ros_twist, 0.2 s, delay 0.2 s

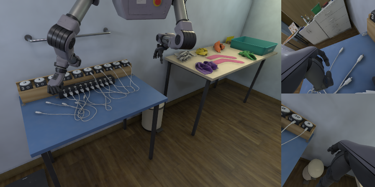R 190 -250 205, 0 0 -100, 100 0 0, 96, tips 15 -12 123, 26 105 124, 5 106 125, -16 106 122, -40 102 103. L 58 519 115, 2 -8 -100, 63 -77 8, 5, tips 16 -32 108, 22 -61 109, 5 -43 74, -11 -40 66, -27 -37 60. Base. Camera -948 399 695, 77 -34 -54, -38 -92 4

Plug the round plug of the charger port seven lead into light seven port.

right_twist: {linear: {x: 0.000, y: 0.000, z: 0.000}, angular: {x: 0.00, y: 0.00, z: 0.00}}
right_gripper: {position: 0.096}
right_thumb: {thumb_x: 0.000, thumb_y: 0.000, thumb_z: 0.000}
right_index: {index_x: 0.000, index_y: 0.000, index_z: 0.000}
right_middle: {middle_x: 0.000, middle_y: 0.000, middle_z: 0.000}
right_ring: {ring_x: 0.000, ring_y: 0.000, ring_z: 0.000}
right_little: {little_x: 0.000, little_y: 0.000, little_z: 0.000}
left_twist: {linear: {x: 0.069, y: -0.206, z: -0.027}, angular: {x: 0.01, y: 0.02, z: -0.54}}
left_gripper: {position: 0.006}
left_thumb: {thumb_x: 0.000, thumb_y: 0.000, thumb_z: 0.000}
left_index: {index_x: 0.000, index_y: 0.000, index_z: 0.000}
left_middle: {middle_x: 0.000, middle_y: 0.000, middle_z: 0.000}
left_ring: {ring_x: 0.000, ring_y: 0.000, ring_z: 0.000}
left_little: {little_x: 0.000, little_y: 0.000, little_z: 0.000}
cmd_vel: {linear: {x: 0.000, y: 0.000}, angular: {z: 0.00}}
